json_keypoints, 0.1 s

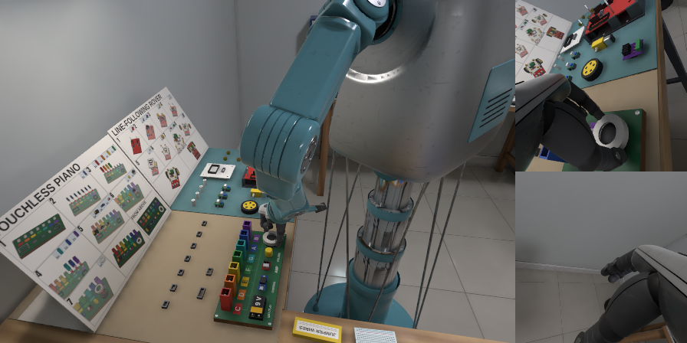R 542 -165 255, 0 0 -100, 100 0 0, 96, tips 15 -12 123, 21 106 124, 4 106 125. L 142 330 35, 0 2 -100, -98 18 0, 29, tips 16 -16 124, 15 -76 125, 6 -45 63. Base. Camera -376 774 668, 67 -52 -53, -62 -78 -2
{"right": {"points": [542.5, -165.3, 374.9, 484.4, -165.4, 254.9, 600.4, -165.4, 254.8], "thumb": [15.0, -12.0, 123.1], "index": [21.2, 105.6, 124.3], "middle": [4.0, 106.3, 125.3]}, "left": {"points": [141.5, 328.0, 155.5, 118.0, 334.5, 35.4, 166.3, 325.6, 35.5], "thumb": [16.2, -16.2, 124.4], "index": [14.8, -75.8, 125.3], "middle": [6.5, -45.1, 62.8]}, "base": [0.0, 0.0, 0.000]}

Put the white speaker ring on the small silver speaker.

{"right": {"points": [542.6, -165.2, 375.0, 484.5, -165.2, 255.0, 600.5, -165.2, 255.0]}, "left": {"points": [141.4, 329.2, 154.4, 117.9, 339.5, 34.5, 164.7, 321.3, 34.3], "thumb": [16.1, -15.1, 124.4], "index": [14.8, -76.7, 125.3], "middle": [6.5, -45.1, 62.7]}, "base": [0.0, -0.2, 0.000]}
